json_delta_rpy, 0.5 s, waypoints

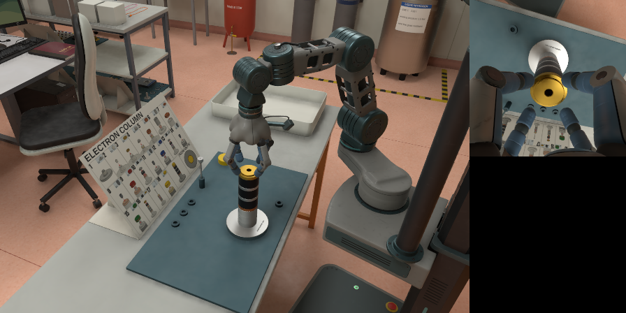R 366 258 247, 0 0 -100, 28 96 0, 58, tips 0 -38 157, 39 0 157, 0 39 157, -39 0 157. Camera -106 949 890, 48 -64 -59, -80 -60 0

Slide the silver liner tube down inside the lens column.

{"arm": {"position": {"x": 90.1, "y": -19.7, "z": 10.0}, "rotation": {"roll": -0.1, "pitch": -0.1, "yaw": 0.1}, "grip": 0.19, "thumb": {"thumb_x": 0.0, "thumb_y": 14.2, "thumb_z": 0.1}, "index": {"index_x": -13.8, "index_y": 0.0, "index_z": 0.1}, "middle": {"middle_x": 0.0, "middle_y": -14.3, "middle_z": 0.1}, "ring": {"ring_x": 15.6, "ring_y": 0.0, "ring_z": 0.1}}}
